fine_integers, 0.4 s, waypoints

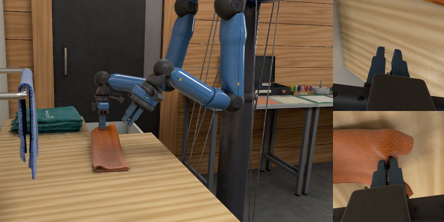R 476 -209 886, 1 0 -100, -4 -100 0, 7. L 457 227 1029, 57 -2 -82, -82 3 -57, 14. Base. Camera 765 1516 1384, -32 -92 -23, -95 32 4
47553,-20934,88609,31381,-657,143,722,45683,22701,102917,-18481,19153,-5936,1446,0,0,0

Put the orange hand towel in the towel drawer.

45196,-23980,100985,31263,-95,2298,662,45702,22678,102884,-18484,19156,-5930,1446,-49,-53,-1
